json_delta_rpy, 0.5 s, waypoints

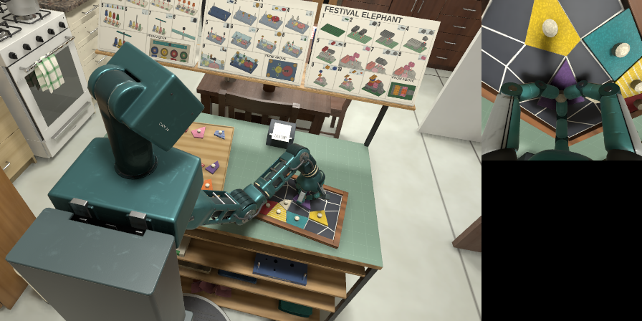R 491 -377 25, 0 0 -100, -13 99 0, 11, tips 0 -14 135, 11 6 135, -13 7 136. Base. Camera -291 -212 965, 70 9 -71, 20 -98 8

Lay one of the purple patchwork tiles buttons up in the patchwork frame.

{"arm": {"position": {"x": -0.1, "y": -0.1, "z": -10.7}, "rotation": {"roll": -0.1, "pitch": -0.1, "yaw": -0.8}, "grip": 0.09, "thumb": {"thumb_x": 0.0, "thumb_y": -1.3, "thumb_z": 0.1}, "index": {"index_x": 1.0, "index_y": 0.0, "index_z": 0.0}, "middle": {"middle_x": -1.0, "middle_y": 0.0, "middle_z": 0.0}}, "base": {"forward": 0.6, "left": 0.0, "turn_left": 0.0}}
